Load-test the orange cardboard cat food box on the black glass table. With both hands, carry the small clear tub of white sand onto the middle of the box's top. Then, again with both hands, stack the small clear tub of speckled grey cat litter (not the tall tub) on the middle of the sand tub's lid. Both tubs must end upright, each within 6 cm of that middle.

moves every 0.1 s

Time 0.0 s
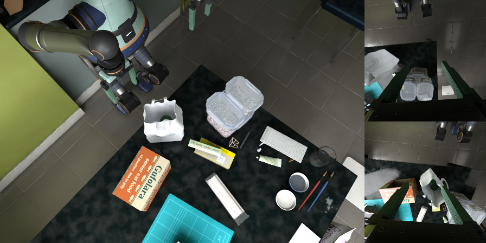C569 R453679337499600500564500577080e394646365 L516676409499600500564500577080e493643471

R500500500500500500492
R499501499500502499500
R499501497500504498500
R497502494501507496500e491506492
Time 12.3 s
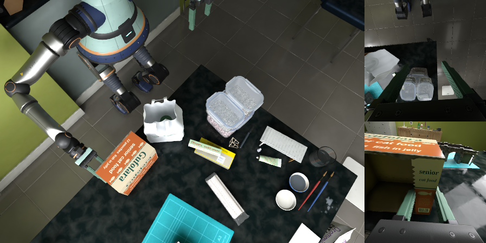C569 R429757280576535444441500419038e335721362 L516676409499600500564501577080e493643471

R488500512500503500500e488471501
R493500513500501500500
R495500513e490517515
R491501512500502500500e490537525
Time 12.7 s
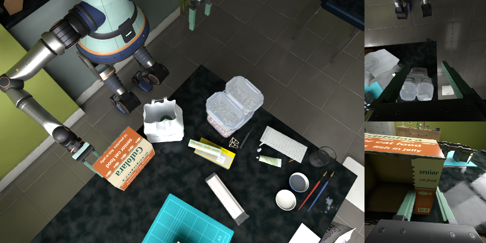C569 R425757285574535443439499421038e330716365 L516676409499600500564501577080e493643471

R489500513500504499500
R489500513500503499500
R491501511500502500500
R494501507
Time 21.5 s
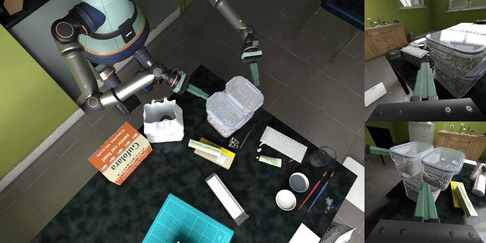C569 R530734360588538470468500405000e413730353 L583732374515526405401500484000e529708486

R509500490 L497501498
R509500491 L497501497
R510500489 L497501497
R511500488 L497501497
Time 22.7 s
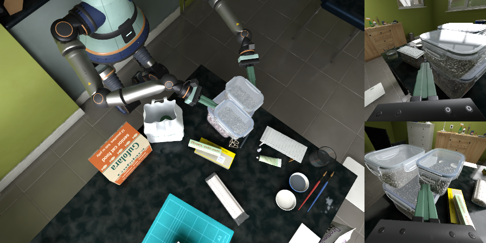C569 R541734348588538470468500405000e420726355 L580734371515526405401500484000e529709485

R509500510500501499500e510498506 L498500498
R516500507500502499500 L498501499
R517499504500502499500 L498501499
R514499503500502499500 L499501499
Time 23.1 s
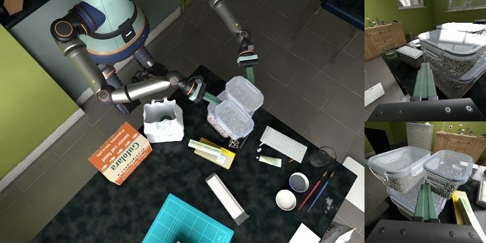C569 R547734351587536468466500406000e425725358 L579734370515526405401500484000e529709485

R508499501
hold
hold
hold
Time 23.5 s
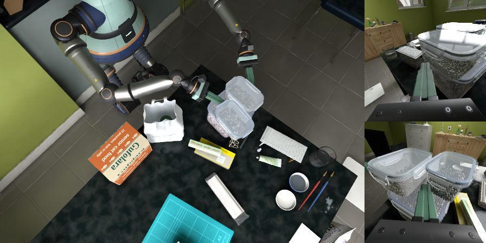C569 R549734352587536467465500406000e427725360 L579734370515526405401500484000e529709485

R506501502500501500500 L498500496
R512502505500502500500 L496501491
R513501507 L494501491
R510500505 L493501494
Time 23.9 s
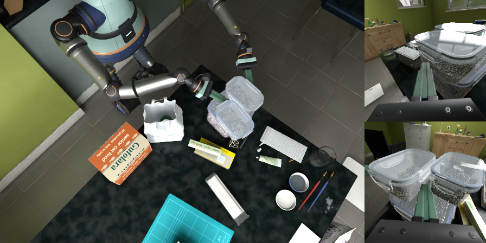C569 R553734354587536465463500407000e431725363 L577734367515526405401500484000e528709483

R508500504 L492500495
R508500505 L491500495
R507498506 L490498495
R506496507 L490495495
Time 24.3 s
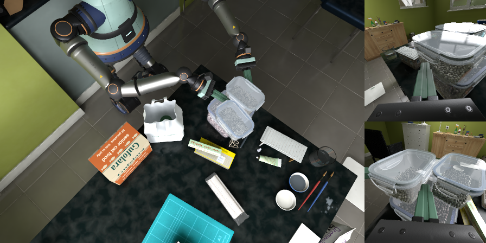C569 R555734353586536464461500408000e433724365 L577734367518526405402500482000e529708484

R505491511 L490491498
R504486516 L489487503
R502480521 L488482508
R500479522 L486481508
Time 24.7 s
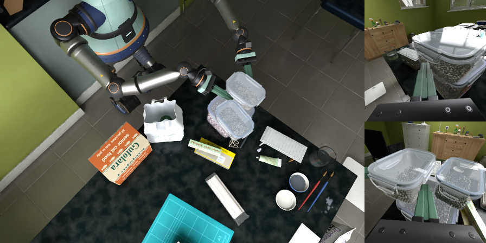C569 R554729357586537463461499408000e434722365 L576729371518526405402500481000e530704489

R501485517 L487487503
R503493511 L489495498
hold
hold
hold
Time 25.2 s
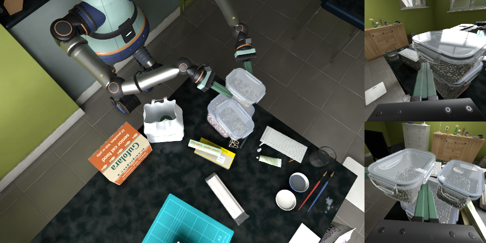C569 R554727359586537463461499408000e435722365 L575727373518526405402500482000e531701492

Re502499501 L490498494e499493496
Re502499501 Le499489495
hold
Re502498501 Le499491495
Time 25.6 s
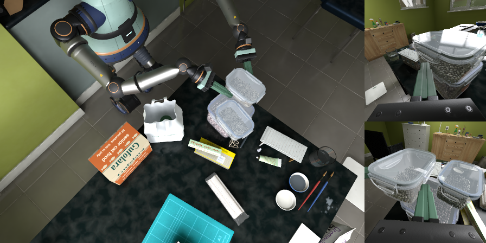C569 R554727359586537463461499408000e435722365 L575727373518526405402500481000e531698491

Le498487494
hold
Le498491494
L490499494e497489494
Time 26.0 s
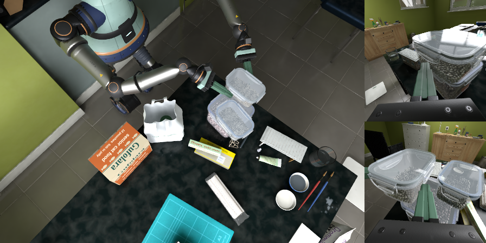C569 R554727359586537463461499408000e435721365 L575727373518526405402500481000e530694490

Le497489493
Le497489492
R502493508 L488494495
R498486508500497499500 L484487495
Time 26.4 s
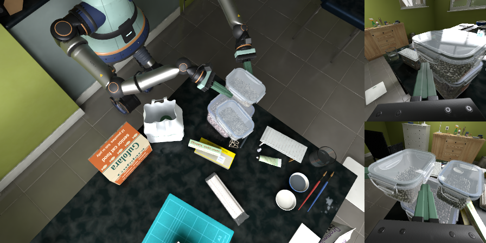C569 R554727359586537463461499408000e435721364 L575726373518526405402500482000e529690489

R492479509500496499500 L478480496
R487473508 L473474496499504500500
R481468506500495499500 L466469495499505500500
R474463504500494499500 L459465493499505500500
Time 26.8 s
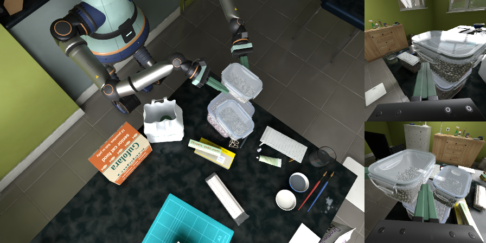C569 R547717359586537465463499407000e430718359 L568717373517526405402501482000e529683493

R468463500500493498500 L452463489499506500500
R464466496500492498500 L448466486498507500500
R460470492500491499500 L445469483498507501500
R459474490500491499500e459489477 L443473481499507501500
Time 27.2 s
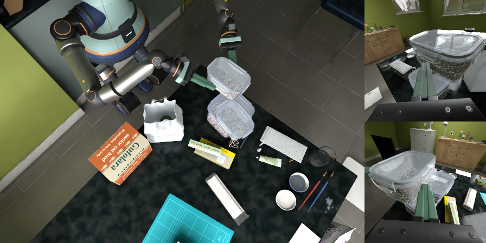C569 R530704355589536472471500404000e417714349 L551704370513525404401500487000e526673495

R457477487500491499500 L441476478498507500500
R457481485500490499500 L440481477498507500500
R456485483500490499500 L440484475498507500500
R456488482500491499500 L440485474498507500500e494497479
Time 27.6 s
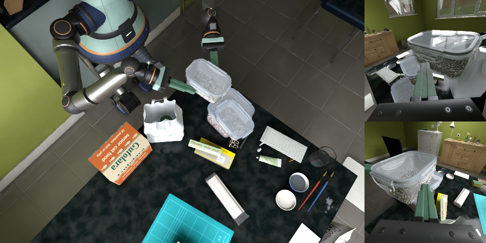C569 R511696346591536482481500402000e396711341 L530696362508524403400500492000e523668490

R456490482499491500500 L439488474499507500500e494500476
R456492482499490500500 L440491475499507500500e493502473
R455493481500490499500 L439492474498507500500e492503470
R456496481500491499500 L439493473498507500500
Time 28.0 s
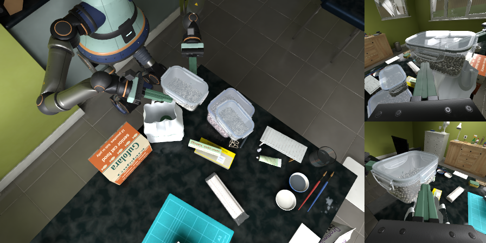C569 R490692336593537492492500400000e374709340 L508693352502523403400500498000e520669480

R456498480500491500500 L439494473498507500500
R456499481500491500500 L440496473498507500500
R457500480500491499500 L439498473498506501500
R458501481500491499500 L441499474498506501500
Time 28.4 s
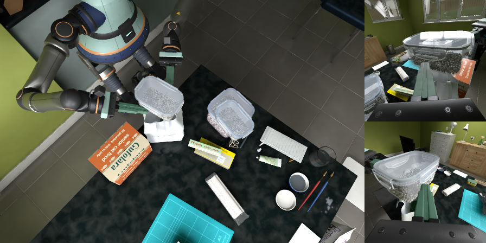C569 R470692324593536502502500400000e357708345 L487693342496521402400500504000e515670467

R458503481500491500500 L441500473498507500500
R457505480500491500500 L440502472498507500500
R459510480500491500500 L441506472498506500500
R460514480500490500500 L442512472498506500500
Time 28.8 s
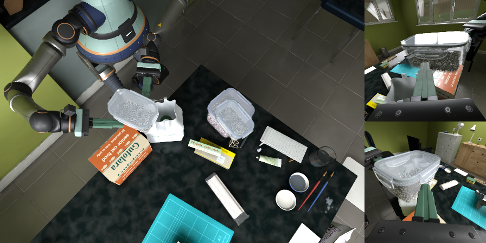C569 R450694313593536511512500401000e347705349 L465694331490520402400500510000e505673452

R465521481500490500500 L447518472499506500500
R470529482500491500500 L452526473499506500500
R478535485500492500500 L460534476498505500500
R488541488500493500500 L469540479498505501500
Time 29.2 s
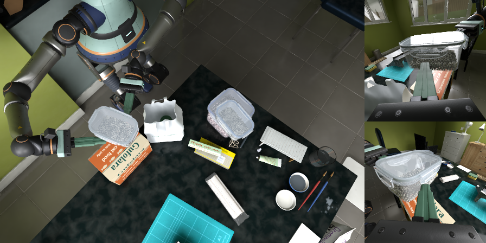C569 R434705302591536520522500402000e347706349 L449706321485519403401501515000e494684440

R498542494500494500500 L481538484
R505538499 L488535489
R508530503500496500500 L492529492500503500500
R509522505 L494522494
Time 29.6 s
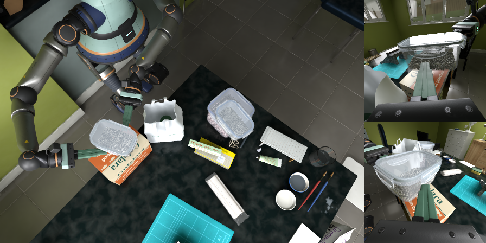C569 R433721297590537523525500403000e350711348 L447721317484518403401500517000e491699436

R509515507 L493513496
L492505497
hold
hold
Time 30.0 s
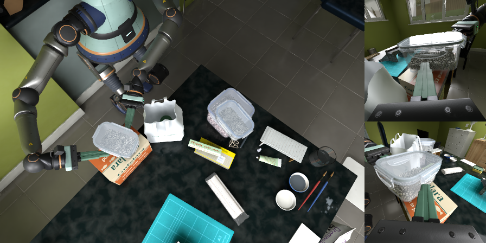C569 R433724297590537523525499403000e351712348 L447725316483518403401500517000e491702436

R506500508501497499500
hold
hold
hold
R507504508 L491502497
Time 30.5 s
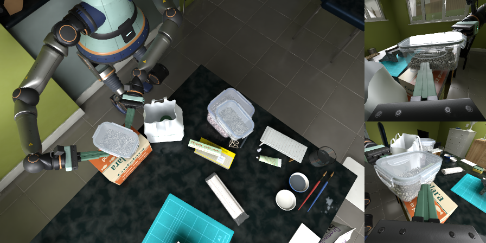C569 R433725297590537523525500403000e351712348 L447725316483518403401500517000e491702436

R507508508 L491506497
R506509508 L491508497
R506508508 L490507497
R506507508 L491505497
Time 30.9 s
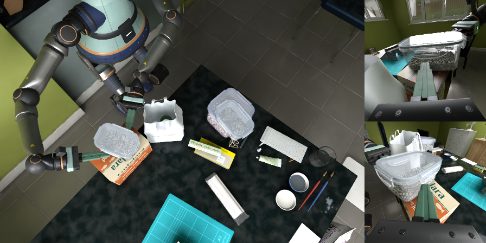C569 R433728297590537523525500403000e351713348 L447728316483518403401500517000e491705436

R506507508 L491504497
R505505505 L494503500
R503504502 L496502504500502500500
R501504497 L499502507
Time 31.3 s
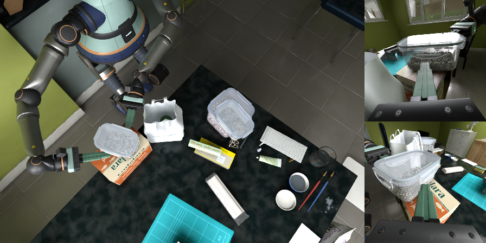C569 R433729297590536524526500403000e353714348 L447729317483517403402500518000e492707437

R498504493 L501502508
R498501494 L503501506
L501499503
hold
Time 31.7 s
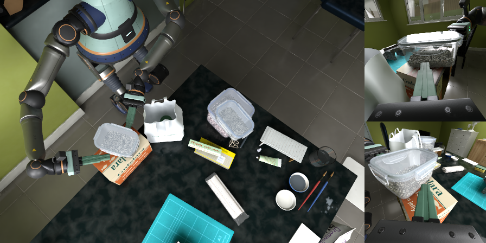C569 R433730295590536526528500404000e356715346 L447730320482518403402500519000e494707438

hold
R494499495 L500500506
R487498491 L499499512e509504505
R483496491 L498496514
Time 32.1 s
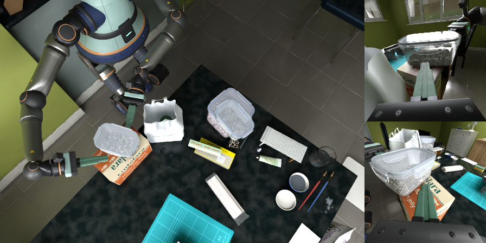C569 R430729293590536526528500404000e357715346 L447729322482518403402500519000e496707440

R484494493 L497493512
R489486496 L497486507
R496478500 L499478503
R499469502 L500469503
